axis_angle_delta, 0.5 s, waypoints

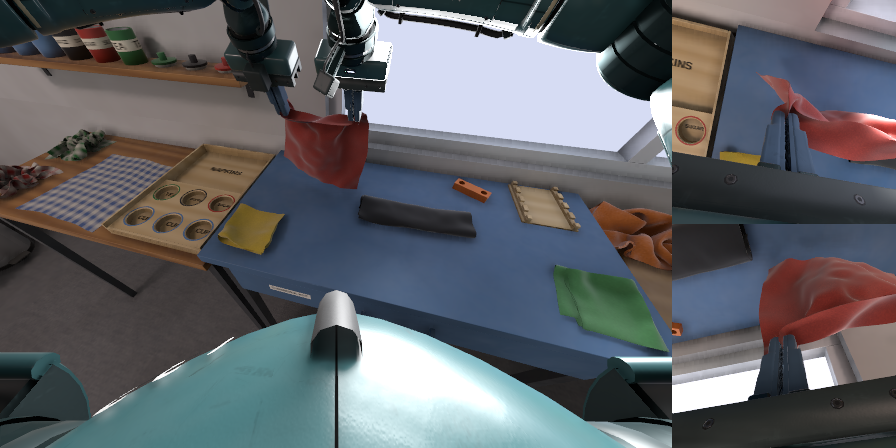R 565 -36 1022, 40 -10 -91, 25 97 0, 2. L 600 113 1018, 39 -9 -92, -26 -97 -1, 2. Base. Head 0 49. Camera 107 0 1210, 66 0 -75, 0 -100 0

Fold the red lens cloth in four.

right position: -0.9 -1.3 5.2; rotation: -0.25 -0.97 0.01 5.9; gripper: 0.0
left position: -0.8 -1.2 5.2; rotation: -0.25 -0.97 0.01 5.9; gripper: 0.0
base: 0.0 0.0 0.0
